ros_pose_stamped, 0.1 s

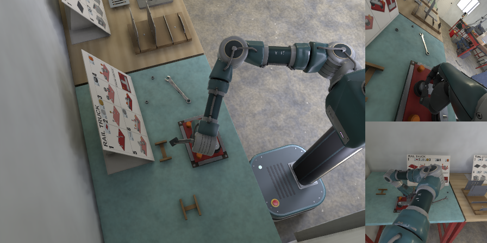R 540 -159 51, 1 -1 -100, -28 -96 0, 4, tips 18 33 106, 19 59 108, 6 45 63, -10 43 56, -22 42 51. Base. Camera 730 291 1245, -12 -40 -91, -96 29 0
pose: {position: {x: 0.5398, y: -0.1589, z: 0.0514}, orientation: {x: 0.990, y: -0.140, z: 0.004, w: 0.002}}
gripper: {position: 0.0044}
thumb: {thumb_x: 0.0177, thumb_y: 0.0325, thumb_z: 0.1064}
index: {index_x: 0.0192, index_y: 0.0590, index_z: 0.1079}
middle: {middle_x: 0.0063, middle_y: 0.0448, middle_z: 0.0630}
ring: {ring_x: -0.0105, ring_y: 0.0428, ring_z: 0.0558}
little: {little_x: -0.0219, little_y: 0.0417, little_z: 0.0512}
base: {forward: 0.0000, left: 0.0000, turn_left: 0.000}

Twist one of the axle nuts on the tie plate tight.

pose: {position: {x: 0.5397, y: -0.1602, z: 0.0518}, orientation: {x: 0.999, y: 0.051, z: 0.004, w: 0.001}}
gripper: {position: 0.0079}
thumb: {thumb_x: 0.0175, thumb_y: 0.0303, thumb_z: 0.1064}
index: {index_x: 0.0192, index_y: 0.0610, index_z: 0.1079}
ring: {ring_x: -0.0107, ring_y: 0.0431, ring_z: 0.0554}
little: {little_x: -0.0211, little_y: 0.0408, little_z: 0.0520}
